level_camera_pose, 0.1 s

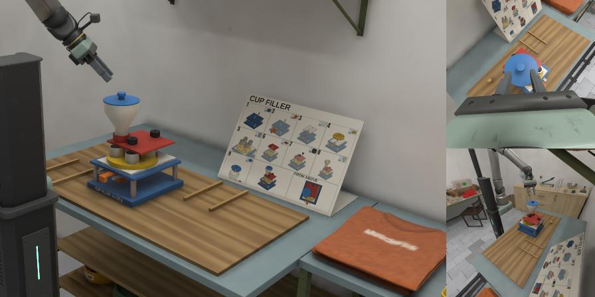R -313 429 1691, 66 75 8, 11 1 -99, 40. Base. Camera 1590, 2 35 94, 100 -5 0
R422607673566575508511501401040 B500500500

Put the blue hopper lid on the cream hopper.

R419603673566575507511500401040
